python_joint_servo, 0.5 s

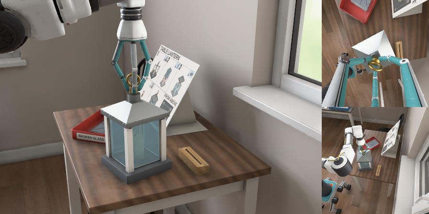R joints 35 105 -39 122 98 -80 153, 366 -540 262, 0 0 -100, -64 -77 0, 20, tips 0 -16 199, 14 9 198, -14 8 199. Torso joints 383. Base. Camera -696 -254 605, 89 -31 -35, -33 -94 -1
arm.servo_j([0.610, 1.836, -0.673, 2.138, 1.718, -1.397, 2.665])
arm.gripper.move(0.020)
arm.move_thumb(0.000, -0.016, 0.199)
arm.move_index(0.014, 0.009, 0.198)
arm.move_middle(-0.014, 0.008, 0.199)
torso.move(0.383)
base.move(0.000, 0.000, 0.000)

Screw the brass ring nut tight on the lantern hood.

arm.servo_j([0.612, 1.835, -0.673, 2.136, 1.721, -1.400, 2.690])
arm.gripper.move(0.021)
arm.move_index(0.015, 0.010, 0.198)
arm.move_middle(-0.016, 0.008, 0.199)
